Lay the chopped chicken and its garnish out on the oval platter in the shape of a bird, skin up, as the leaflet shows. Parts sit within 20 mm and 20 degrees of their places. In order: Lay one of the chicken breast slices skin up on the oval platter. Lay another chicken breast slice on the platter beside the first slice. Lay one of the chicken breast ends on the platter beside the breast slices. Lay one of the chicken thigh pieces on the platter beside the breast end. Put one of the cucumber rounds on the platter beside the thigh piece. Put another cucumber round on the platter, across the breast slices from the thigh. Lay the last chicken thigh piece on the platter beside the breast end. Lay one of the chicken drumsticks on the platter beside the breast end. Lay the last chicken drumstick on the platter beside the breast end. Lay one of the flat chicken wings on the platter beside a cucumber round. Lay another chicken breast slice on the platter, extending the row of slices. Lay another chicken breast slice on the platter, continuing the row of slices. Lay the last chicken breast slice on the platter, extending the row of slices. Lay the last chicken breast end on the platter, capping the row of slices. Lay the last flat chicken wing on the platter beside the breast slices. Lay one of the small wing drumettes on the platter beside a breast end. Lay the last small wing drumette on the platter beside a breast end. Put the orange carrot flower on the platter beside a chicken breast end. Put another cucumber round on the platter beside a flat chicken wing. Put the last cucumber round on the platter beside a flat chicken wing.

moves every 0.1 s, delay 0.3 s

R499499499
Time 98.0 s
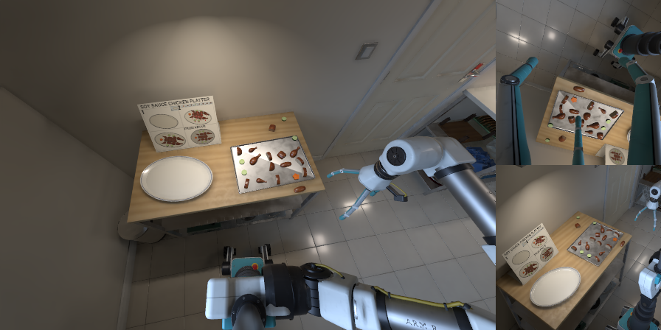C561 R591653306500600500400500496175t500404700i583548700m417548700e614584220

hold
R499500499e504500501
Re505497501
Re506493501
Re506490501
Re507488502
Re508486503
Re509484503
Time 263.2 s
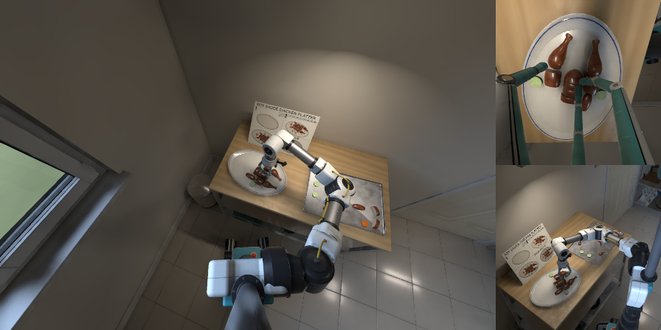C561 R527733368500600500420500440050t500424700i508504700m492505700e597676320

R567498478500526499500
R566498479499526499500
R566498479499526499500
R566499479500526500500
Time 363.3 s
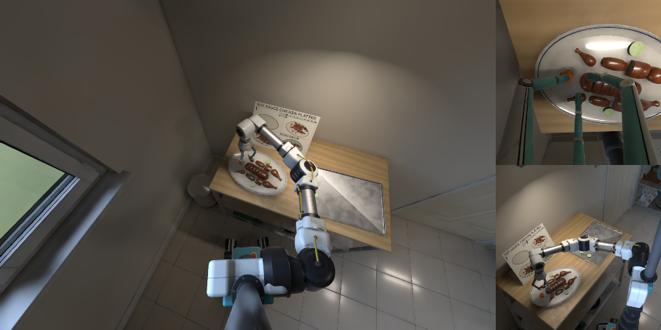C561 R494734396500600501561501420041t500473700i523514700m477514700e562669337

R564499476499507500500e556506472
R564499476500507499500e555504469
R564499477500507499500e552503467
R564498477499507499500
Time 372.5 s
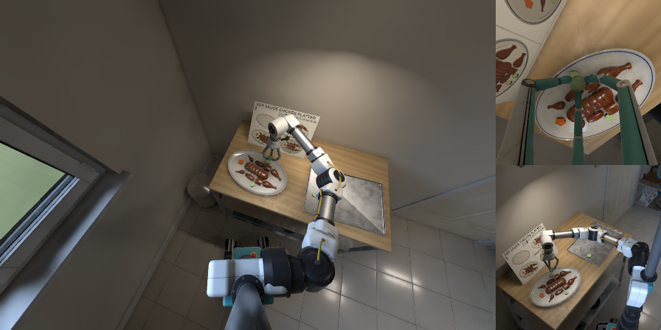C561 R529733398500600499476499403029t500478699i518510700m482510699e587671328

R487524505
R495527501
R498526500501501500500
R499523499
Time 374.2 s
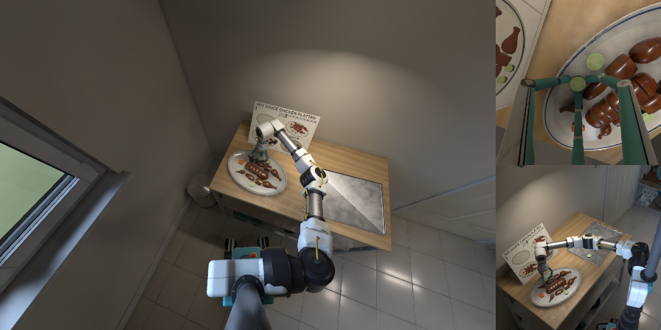C561 R517748405500600500467500406033t500477699i519511700m480511699e571676333

hold
hold
R499497499
R499487499
R500475498
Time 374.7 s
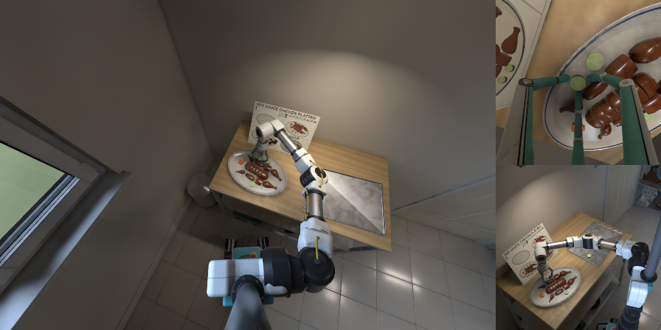C561 R517748405500600500467500406040t500473699i523513700m477513700e571676333

R507463493500498500500
R516458485499495500500
R530465475499493500500
R542476466500491500500
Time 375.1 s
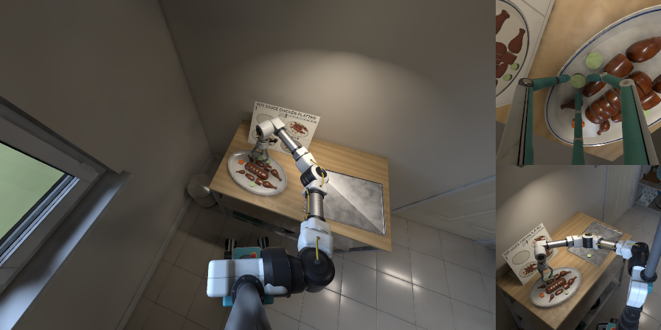C561 R517744405500600501467500406040t500473699i523513700m477513700e571675333

R550488460500491500500
R552495457500490500500
R553498456499490500500
R552499456499490499500
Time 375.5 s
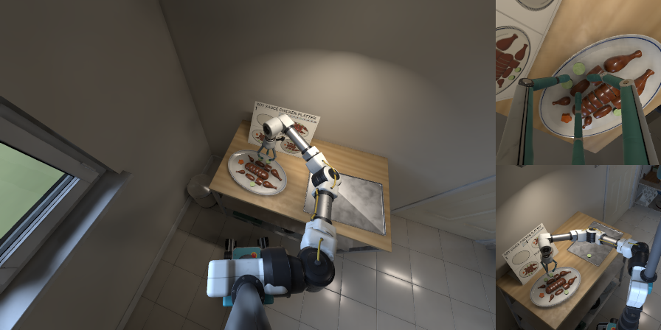C561 R528733397500600501475501403040t500473699i523513700m477513700e583671330

R552498456499490499500
R552498456499490500500
R552498457499490500500
R552499457499490500500
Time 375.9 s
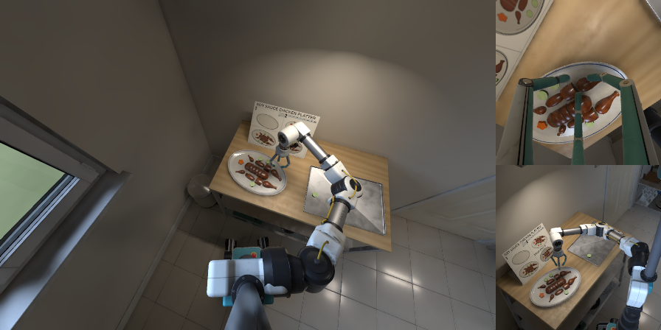C561 R545733383500600501486501401040t500473699i523513700m477513700e602672318

R552499457499490500500
R552499457499490500500
R553498457500491500500
R552498457500490500500
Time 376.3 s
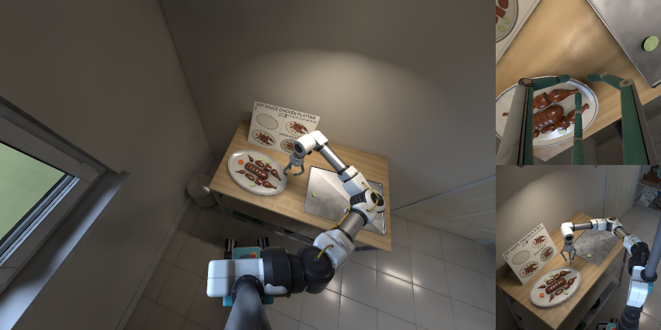C561 R563733369500600501498501400040t500473699i523513700m477513700e618670303

R552499457500490499500
R551501458499490499500
R547505462499490500500
R540509467499491500500
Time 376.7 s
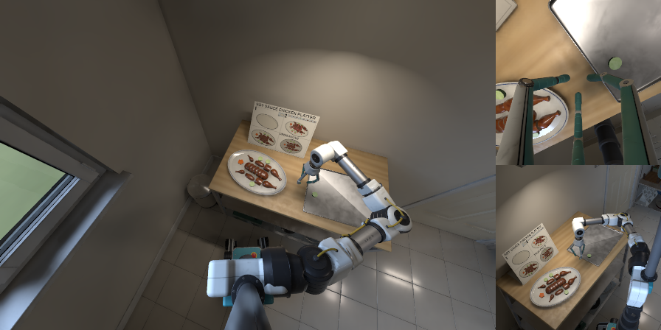C561 R581733355499600501509501400040t500473699i523513700m477513700e630664284

R527512477500494500500
R515513486
R506510493
hold
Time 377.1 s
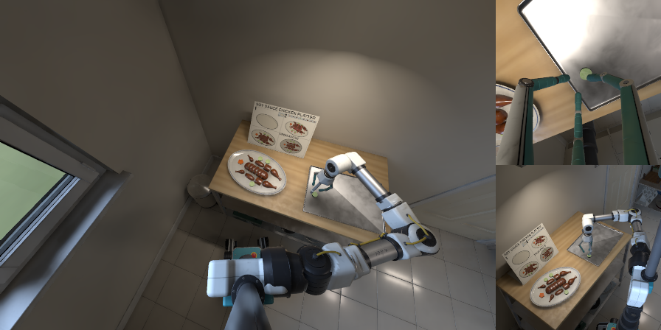C561 R596735343500600500520500402040t500473699i523513700m477513700e637656266

hold
hold
hold
R498507500500499500500
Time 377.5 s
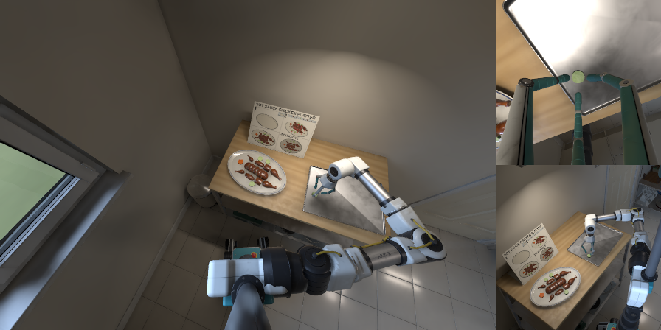C561 R599738341500600500522500402040t500473699i523513700m477513700e638654262

R498515500
R499522499
R499524499
R499521499
R499517498
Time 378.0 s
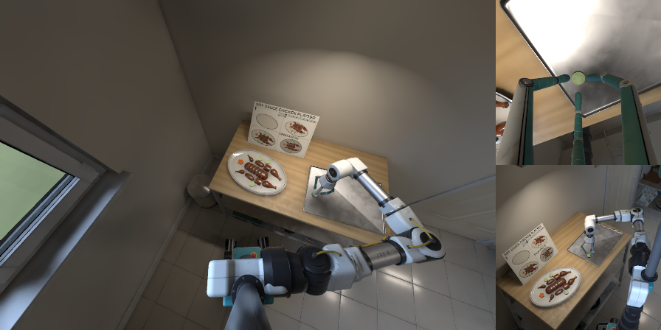C561 R599742341500600500522500403040t500473699i523513700m477513700e638655262

R499510499
hold
hold
hold
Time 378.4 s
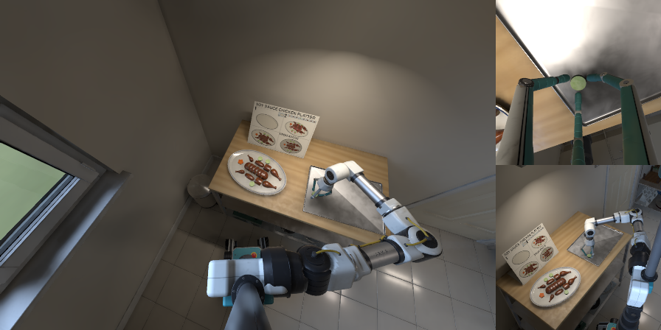C561 R599749341500600500522500403040t500473699i523513700m477513700e638656263

hold
Rt500505500i495497500m504498500
hold
Rt500505500i495497500m504498500
Rt500505500i495497500m504498500
Rt500501499i497499499m502499499
